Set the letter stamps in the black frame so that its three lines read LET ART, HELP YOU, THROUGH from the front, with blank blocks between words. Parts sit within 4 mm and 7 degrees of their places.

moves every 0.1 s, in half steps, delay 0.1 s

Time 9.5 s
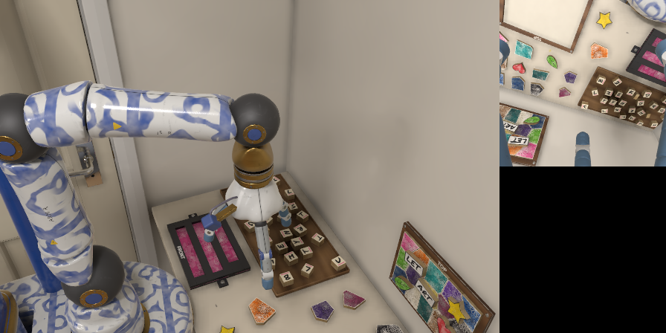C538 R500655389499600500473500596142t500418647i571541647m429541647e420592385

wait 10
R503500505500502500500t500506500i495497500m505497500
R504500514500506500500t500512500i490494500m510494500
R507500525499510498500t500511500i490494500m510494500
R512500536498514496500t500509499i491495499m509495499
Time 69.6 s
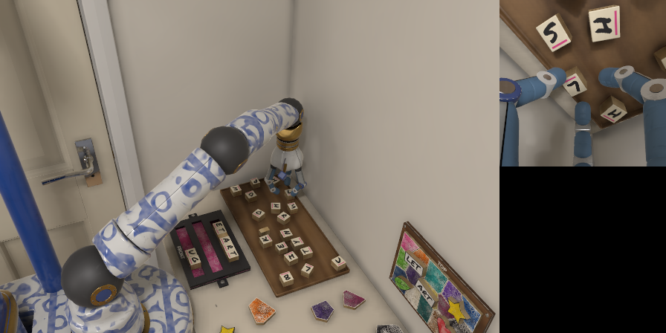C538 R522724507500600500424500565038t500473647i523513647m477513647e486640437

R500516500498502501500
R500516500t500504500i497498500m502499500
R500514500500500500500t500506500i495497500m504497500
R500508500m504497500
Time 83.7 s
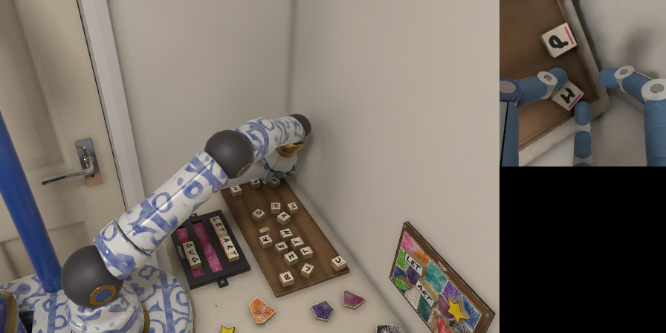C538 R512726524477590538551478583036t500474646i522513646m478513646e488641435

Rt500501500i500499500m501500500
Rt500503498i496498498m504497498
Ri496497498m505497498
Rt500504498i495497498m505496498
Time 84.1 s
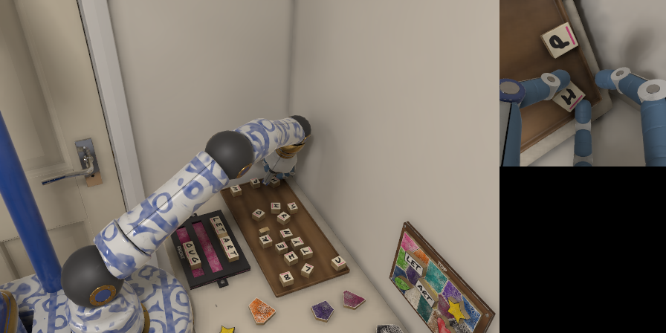C538 R512727524477590538551478583029t500477646i519511645m480512646e488641435

R499500498t500503499
hold
R500498500
R500488500
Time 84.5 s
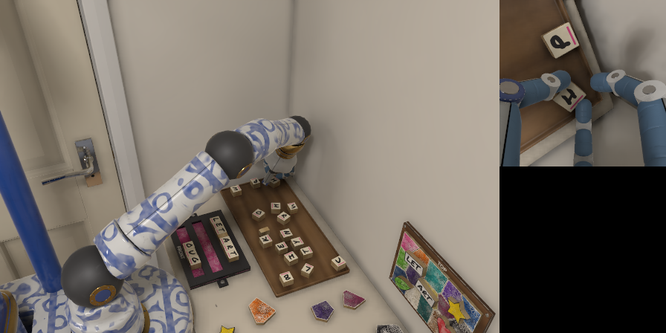C538 R512727524477590538551478583025t500478646i515509644m481512646e489641435

R500474500
R498456496499496498500
R493446490499490494500
R484448470498474486500m502495498
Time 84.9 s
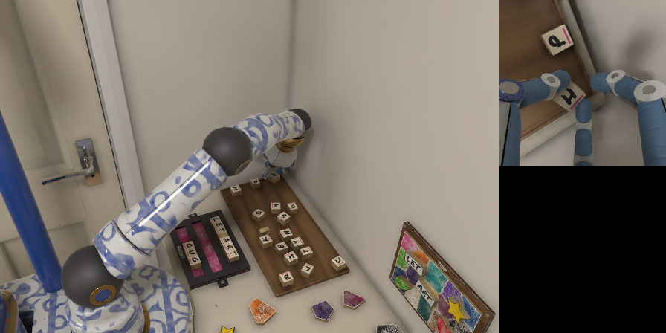C538 R512720524477590537549478584025t500478646i515509644m481512646e487639434

R472458445494454478500
R458474418491430471500
R446488399489412467500
R440496391487402468500
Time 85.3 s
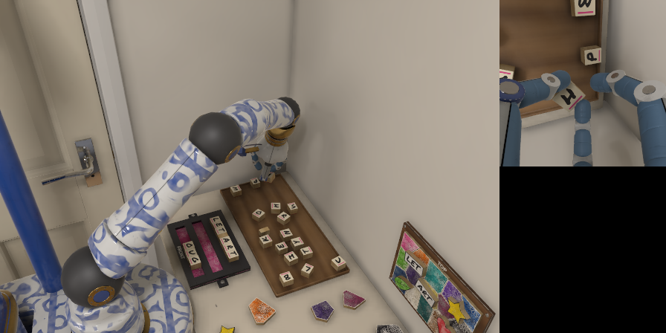C538 R505713510482595525508476597026t500477646i515509644m481511646e483626428

R440500389483398473500
R439500387481396478500
R439500387479394483500
R440500387475394489500
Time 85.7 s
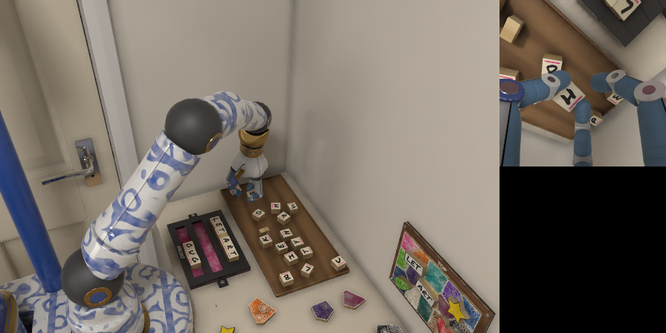C538 R492713485490599504436490576026t500477646i515509644m480511646e475613417

R440500387473394495500e470468463
R439500387470394503500
R439500387468396508500
R440502389467398513500
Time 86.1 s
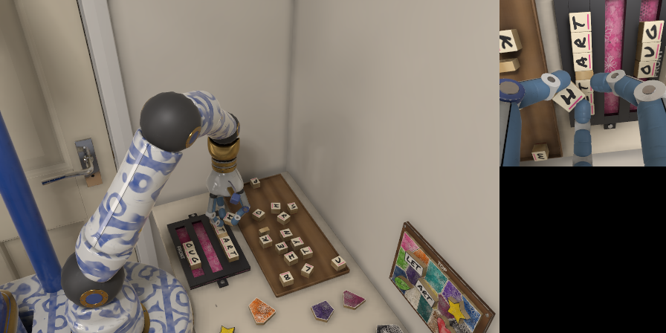C538 R480713460499598481400500508026t500477646i515509644m480511646e468605408

R443504392466402518500
R450514406470418521500
R459526426474436519500
R476536454482460513500
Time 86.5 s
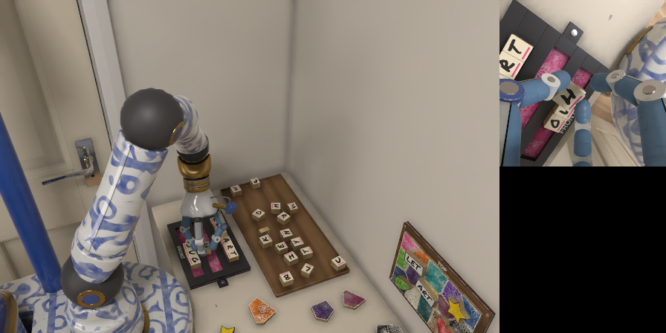C538 R468716436507591460420481443026t500477646i515509644m480511646e463601404

R487538477491480509500
R496534491
R499526498
R500514500
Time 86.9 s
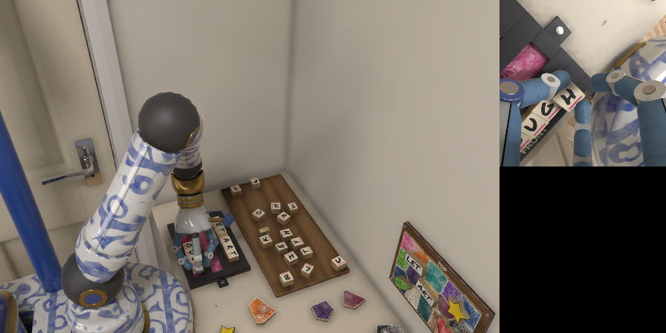C538 R466723433507590457426476437026t500477646i515509644m480511646e467604407

hold
hold
hold
R499500503501496497500
R498502505501492497500
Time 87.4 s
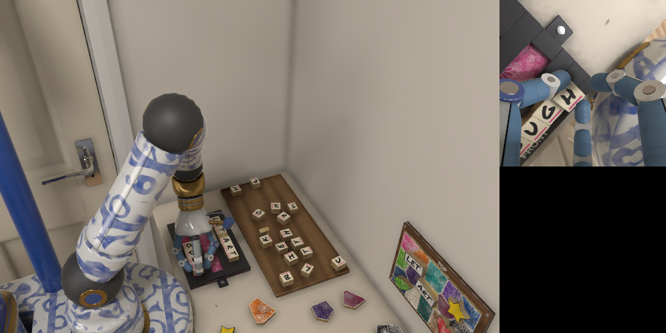C538 R466724433508590457426476437026t500477646i515509644m480511646e468605408

R497506504
R500512500
R500510500
R500506500m502497499
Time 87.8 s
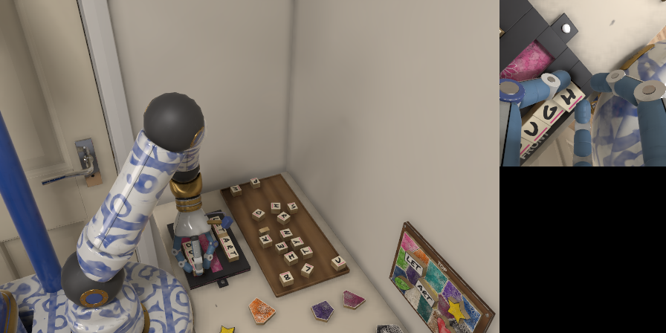C538 R466725434510590457428477435026t500477646i515509644m480511646e469606410

R500504500t500501500m501499500
Rt500499500m499500500
Rt500498500i501501500m499501500
Rt500498500i502501500m498501500
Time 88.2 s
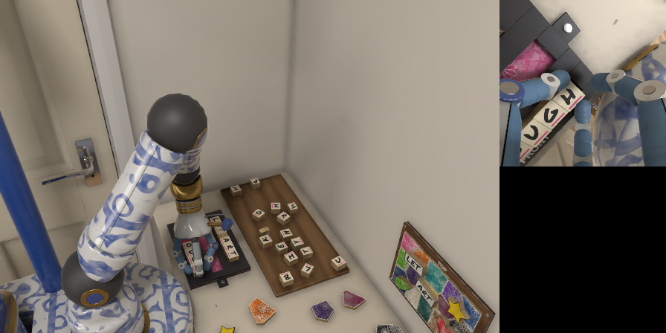C538 R466726434510590457428477435027t500477646i515509644m480512646e470607410

Ri503501500
Ri502501500
Rt500499500i504503501
R500496500t500498500i505503502m499501500
R500490500i505503502
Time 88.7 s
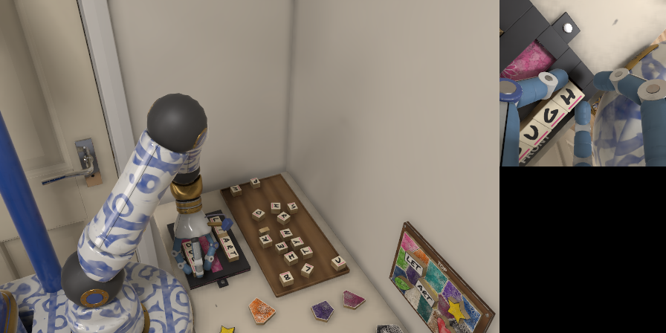C538 R466726434510590457428477435032t500475646i519511645m478513646e470607410

R504484500
R513480500503504496500i501501500
R538480502508516494500i501501501m500500501
R568482504513528490500
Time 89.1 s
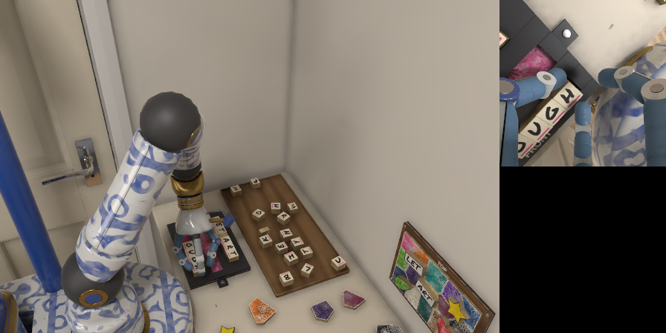C538 R468723434510591459426480436037t500473646i522513646m477513646e468605408

R603490507518540487500
R626496510522550485500
R638498508525556486500
R641498509525558486500
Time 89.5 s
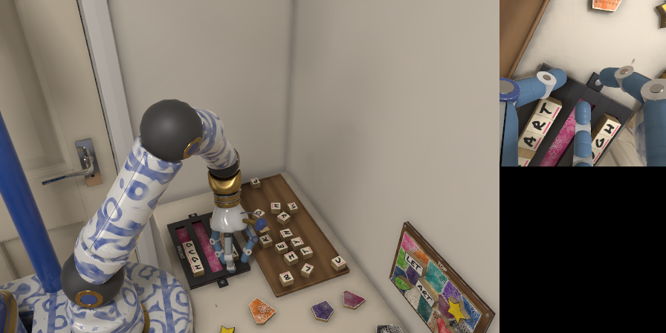C538 R491721436506595469408494462038t500473646i523514647m477513647e469604401

R640500507525560488500
R643502508524560489500
R643504508523560492500e561548480
R639508510524560495500
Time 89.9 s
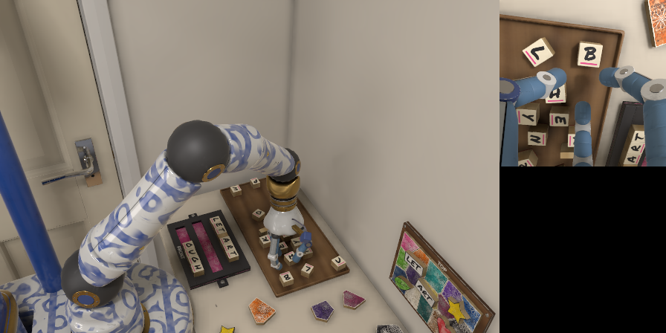C538 R521721439503599484400503505038t500473646i523514647m477513647e479610396

R625512508521554497500
R603512507517546499500
R570512507513532499500
R537510505506518499500
